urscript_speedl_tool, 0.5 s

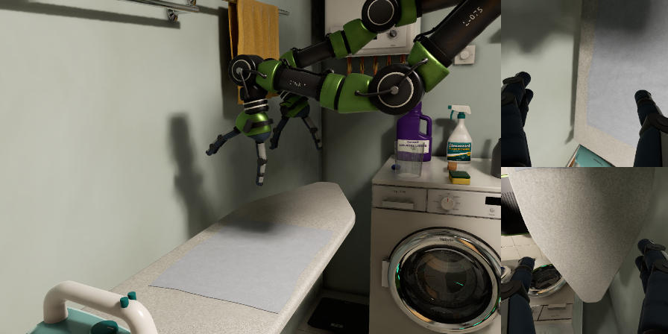R 130 232 1339, 0 100 0, -90 0 43, 126, tips 0 -75 146, 12 74 147, -12 74 147. L -46 232 1086, -43 88 21, 79 48 -38, 126, tips 0 75 145, 12 -74 147, -12 -74 147. Camera 1318, -1 22 98, 100 4 0

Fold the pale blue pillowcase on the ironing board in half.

speedl(in_tool([0.002, 0.057, 0.024, -0.33, -0.31, 0.50]), a=5) # right
rq_move(42) # right
set_thumb([0.000, 0.027, 0.001]) # right
set_index([0.000, -0.028, 0.001]) # right
set_middle([0.000, -0.028, 0.001]) # right
speedl(in_tool([-0.117, -0.020, 0.005, 0.18, -0.37, -0.63]), a=5) # left
rq_move(41) # left
set_thumb([0.000, -0.027, 0.001]) # left
set_index([0.000, 0.028, 0.001]) # left
set_middle([0.000, 0.028, 0.001]) # left
